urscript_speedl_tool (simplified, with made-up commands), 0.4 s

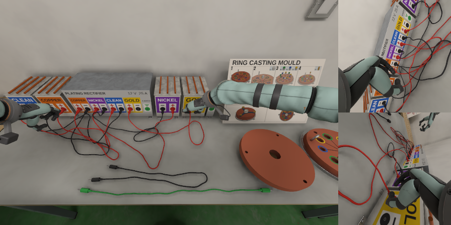R 105 432 418, 1 91 41, -100 0 2, 9, tips 14 24 91, 15 55 91, 6 37 62. L -410 346 283, -27 96 11, -37 0 -93, 9, tips 15 -24 91, 15 -55 91, 6 -37 62. Base. Head 0 34. Camera 507, 0 72 70, 100 0 0

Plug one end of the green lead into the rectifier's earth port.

right: speedl(in_tool([0.038, -0.162, -0.123, 0.23, 0.06, 0.55]), a=5)
right: rq_move(225)
right: set_thumb([0.000, 0.000, 0.000])
right: set_index([0.000, 0.000, 0.000])
right: set_middle([0.000, 0.000, 0.000])
left: speedl(in_tool([0.000, 0.001, 0.000, 0.00, 0.00, 0.00]), a=5)
left: rq_move(227)
left: set_thumb([0.000, 0.000, 0.000])
left: set_index([0.000, 0.000, 0.000])
left: set_middle([0.000, 0.000, 0.000])
set_base([0.000, 0.000, 0.000])
set_head([0.00, 0.00])
